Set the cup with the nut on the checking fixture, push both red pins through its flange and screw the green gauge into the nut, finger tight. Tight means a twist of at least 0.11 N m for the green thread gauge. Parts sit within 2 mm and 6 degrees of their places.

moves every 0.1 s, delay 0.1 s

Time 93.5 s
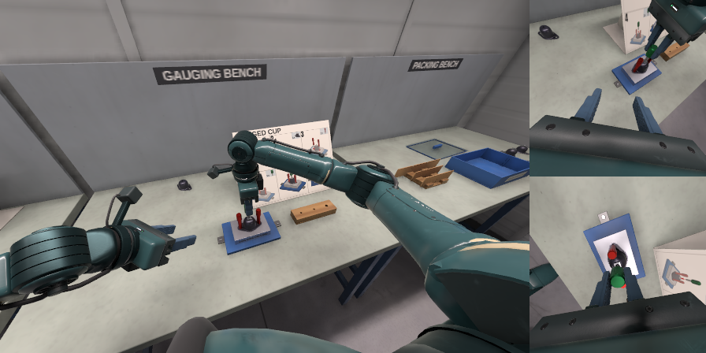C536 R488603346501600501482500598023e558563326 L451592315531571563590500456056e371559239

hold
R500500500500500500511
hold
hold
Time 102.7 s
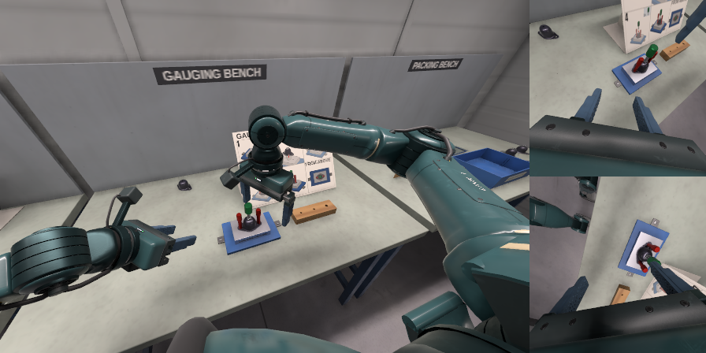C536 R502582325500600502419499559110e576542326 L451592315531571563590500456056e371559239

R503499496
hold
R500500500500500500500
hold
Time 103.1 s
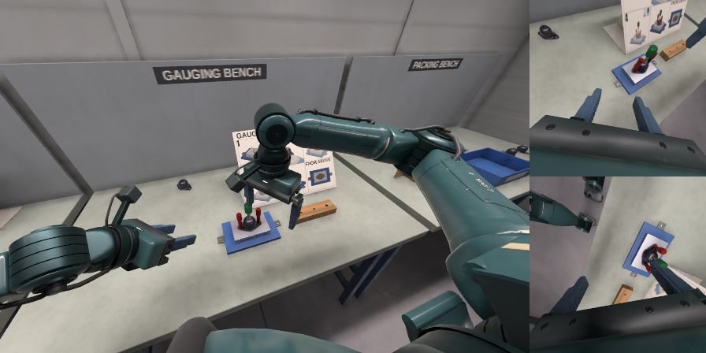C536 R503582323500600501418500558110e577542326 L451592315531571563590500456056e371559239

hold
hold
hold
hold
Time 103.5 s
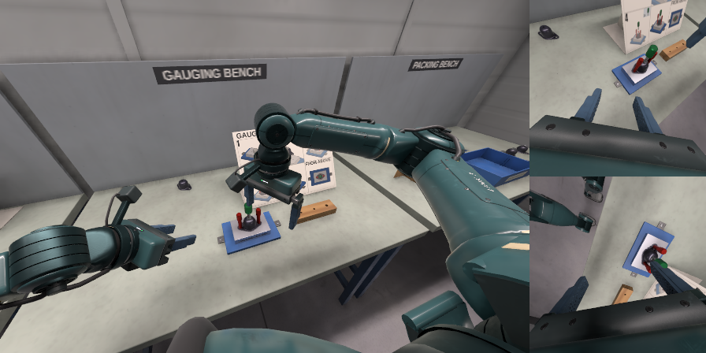C536 R503582323500600501418499557110e577542326 L451592315531571563590500456056e371559239

hold
hold
hold
hold
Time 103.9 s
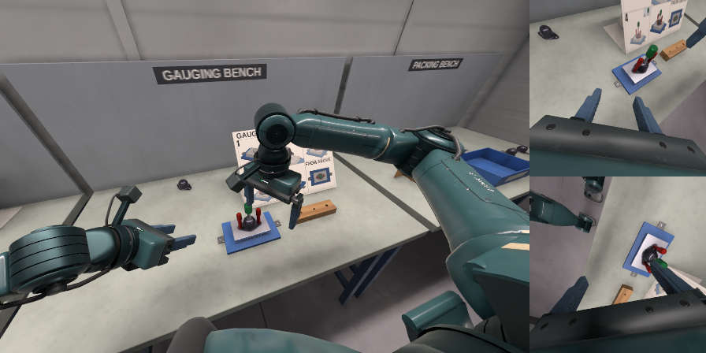C536 R503582323500600501418499557110e577542326 L451592315531571563590500456056e371559239

done
